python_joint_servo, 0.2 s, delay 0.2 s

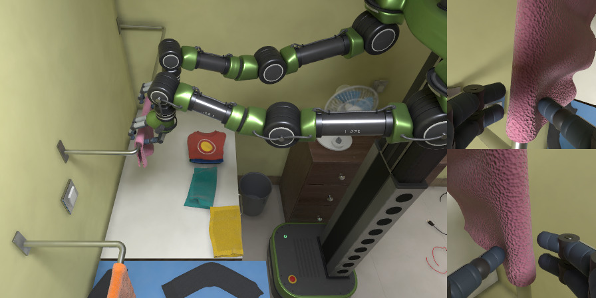R joints -10 69 39 -5 -106 13, 874 -117 1336, 67 -10 -73, 74 0 67, 30, tips 0 -24 145, 12 23 147, -12 23 146. L joints -11 69 38 4 -104 8, 873 66 1336, 67 -10 -74, -74 0 -67, 31, tips 0 25 146, 12 -23 147, -12 -23 147. Torso joints 842. Base. Camera 649 792 2075, -5 -68 -73, -100 2 5
right.servo_j([-0.182, 1.201, 0.676, -0.087, -1.848, 0.225])
right.gripper.move(0.030)
right.move_thumb(0.000, -0.024, 0.145)
right.move_index(0.012, 0.023, 0.147)
right.move_middle(-0.012, 0.023, 0.146)
left.servo_j([-0.191, 1.206, 0.666, 0.068, -1.815, 0.143])
left.gripper.move(0.031)
left.move_thumb(0.000, 0.025, 0.146)
left.move_index(0.012, -0.023, 0.147)
left.move_middle(-0.012, -0.023, 0.147)
torso.move(0.842)
base.move(0.000, 0.000, 0.000)

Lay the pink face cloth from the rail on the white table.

right.servo_j([-0.182, 1.195, 0.693, -0.087, -1.858, 0.224])
right.gripper.move(0.031)
right.move_thumb(0.000, -0.025, 0.145)
right.move_middle(-0.012, 0.024, 0.146)
left.servo_j([-0.190, 1.198, 0.686, 0.068, -1.826, 0.143])
left.move_thumb(0.000, 0.024, 0.146)
left.move_index(0.012, -0.024, 0.147)
left.move_middle(-0.012, -0.024, 0.147)
